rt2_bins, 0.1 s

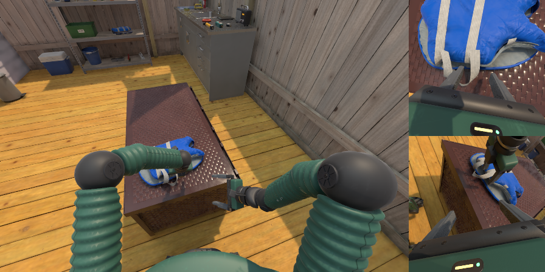R 450 -70 655, 48 60 -64, 81 -1 59, 110. L 582 116 599, 34 19 -92, 22 -97 -12, 66. Base. Camera 114 -4 1354, 70 -3 -71, -4 -100 0

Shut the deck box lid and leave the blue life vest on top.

0 128 128 128 128 128 128 0 123 130 142 125 122 129 103 128 128 128
